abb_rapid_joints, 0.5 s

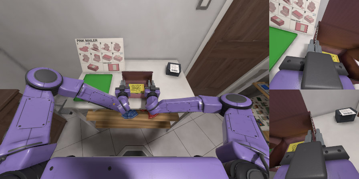R joints 80 41 70 121 -163 -103 143, 567 -117 128, 99 -6 -12, -6 -100 -4, 16. L joints 104 20 47 116 -139 -110 169, 570 82 127, 99 7 -12, 7 -100 6, 6. Torso joints 703. Base. Head 0 52. Camera 125 0 612, 61 0 -79, 0 -100 0
T_ROB_R: MoveAbsJ [80.2,41.1,70.0,120.7,-162.8,-103.2,142.6], vmax, fine, tool0;
T_ROB_R: g_MoveTo 15.7;
T_ROB_L: MoveAbsJ [104.2,20.2,47.2,116.4,-139.2,-110.1,168.9], vmax, fine, tool0;
T_ROB_L: g_MoveTo 6.2;
Set_torso [703.1];
Set_base [0.0,0.0,0.0];
Set_head [-0.1,52.1];

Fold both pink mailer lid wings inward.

T_ROB_R: MoveAbsJ [89.7,56.2,74.1,139.2,-139.7,-94.7,128.6], vmax, fine, tool0;
T_ROB_R: g_MoveTo 26.4;
T_ROB_L: MoveAbsJ [104.2,20.0,47.2,116.3,-139.1,-110.2,168.9], vmax, fine, tool0;
T_ROB_L: g_MoveTo 3.9;
